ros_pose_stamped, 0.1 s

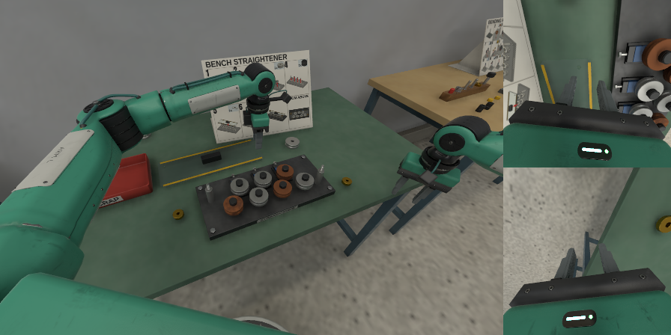R 561 -351 51, 0 1 -100, 44 90 1, 42. L 678 100 84, -1 0 -100, -94 -34 1, 38. Camera 135 13 526, 68 13 -72, 19 -98 0
right_pose: {position: {x: 0.5610, y: -0.3511, z: 0.0510}, orientation: {x: 0.224, y: 0.975, z: 0.004, w: 0.001}}
right_gripper: {position: 0.0425}
left_pose: {position: {x: 0.6778, y: 0.0996, z: 0.0838}, orientation: {x: 0.820, y: -0.573, z: -0.003, w: 0.004}}
left_gripper: {position: 0.0376}

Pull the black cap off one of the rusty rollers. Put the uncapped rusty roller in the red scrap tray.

right_pose: {position: {x: 0.5436, y: -0.3799, z: 0.0513}, orientation: {x: 0.248, y: 0.969, z: 0.003, w: 0.001}}
left_pose: {position: {x: 0.6833, y: 0.0643, z: 0.0838}, orientation: {x: 0.805, y: -0.594, z: -0.003, w: 0.004}}
